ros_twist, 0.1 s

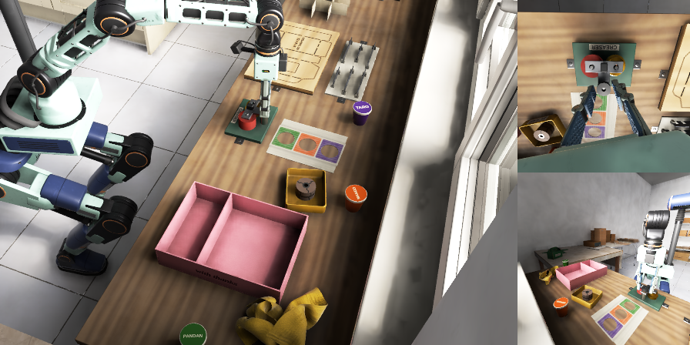R 641 -28 800, 0 0 -100, 1 100 0, 39. Base. Camera 672 -1063 1732, -3 65 -76, 100 6 2

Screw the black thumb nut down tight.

twist: {linear: {x: 0.000, y: 0.000, z: 0.000}, angular: {x: 0.00, y: 0.00, z: 0.00}}
gripper: {position: 0.018}
cmd_vel: {linear: {x: 0.000, y: 0.000}, angular: {z: 0.00}}
